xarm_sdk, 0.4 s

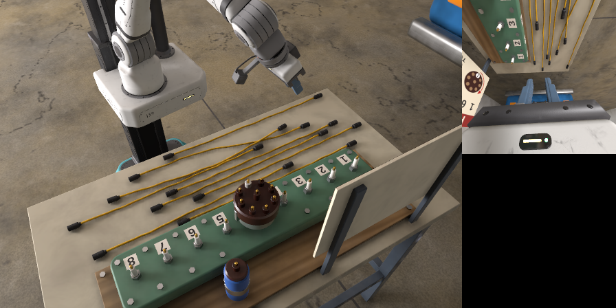R 612 189 329, 4 51 -86, -100 6 -1, 24. Base. Camera 1095 -310 867, -55 36 -76, 57 82 -3
arm.set_servo_cartesian([612.5, 189.4, 328.8, -179.1, 30.6, -92.9])
arm.set_gripper_position(188)
base.move(0.0, 0.0, 0.0)

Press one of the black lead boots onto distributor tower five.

arm.set_servo_cartesian([617.7, 203.7, 327.6, -179.4, 31.6, -95.6])
base.move(0.1, 0.0, 0.0)
